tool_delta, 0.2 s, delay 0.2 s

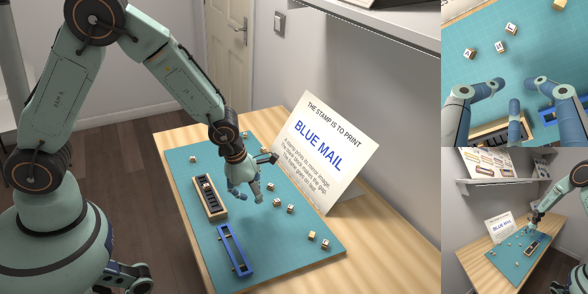R 68 655 652, 30 95 4, -51 20 -83, 33, tips 0 -25 147, 21 12 147, -21 12 147. Base. Camera 755, -2 60 80, 100 3 0

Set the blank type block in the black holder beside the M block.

R628494540483489540499t500500500i500500500m500499500 B500500500
